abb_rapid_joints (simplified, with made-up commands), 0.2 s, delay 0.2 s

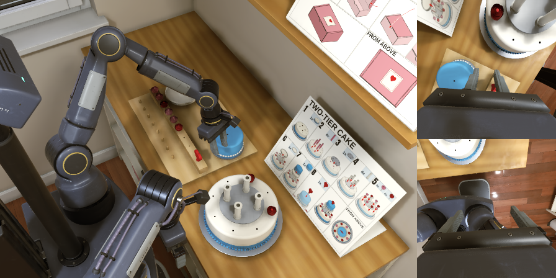R joints -38 -24 -2 123 -17 93 37, 200 -200 332, 0 0 -100, 0 -100 0, 110. L joints 8 39 24 95 -32 49 -38, 509 113 138, 8 -21 -97, -93 -36 0, 34. Torso joints 588. Base. Camera 95 -614 1238, 28 55 -78, 88 -47 -1
T_ROB_R: MoveAbsJ [-38.0,-24.4,-2.0,123.3,-16.9,93.1,37.0], v10, fine, tool0;
T_ROB_R: g_MoveTo 110.0;
T_ROB_L: MoveAbsJ [8.3,39.4,23.9,95.3,-31.7,48.8,-38.4], v10, fine, tool0;
T_ROB_L: g_MoveTo 34.2;
Set_torso [588.0];
Set_base [0.0,0.0,0.0];

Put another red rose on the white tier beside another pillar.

T_ROB_R: MoveAbsJ [-38.0,-24.4,-2.0,123.3,-16.9,93.0,37.0], v10, fine, tool0;
T_ROB_L: MoveAbsJ [20.5,30.5,21.5,103.8,-28.6,43.1,-41.2], v300, fine, tool0;
